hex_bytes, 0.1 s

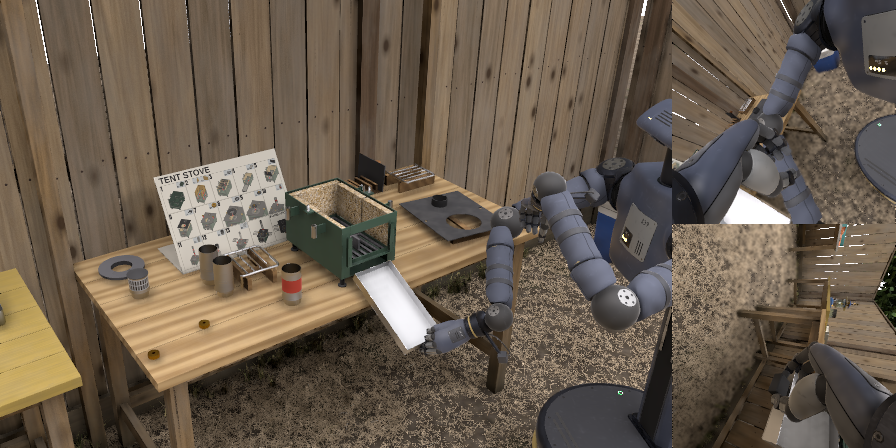R 262 1195 1567, -45 64 62, -80 1 -60, 14, tips 14 28 124, 15 68 125, 6 45 63, -10 43 56, -22 42 51. L 525 847 1584, 2 100 10, -15 10 -98, 20, tips 15 -29 124, 21 -64 125, 4 -64 125, -12 -65 122, -28 -67 110. Base. Camera 1836, 0 46 89, 100 -1 0

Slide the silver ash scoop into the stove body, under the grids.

7D68108128117F2811FFF800800800800800800800800800800800800800800800800800800800800800CA7800800800800800800800800800800800800800800800800800800
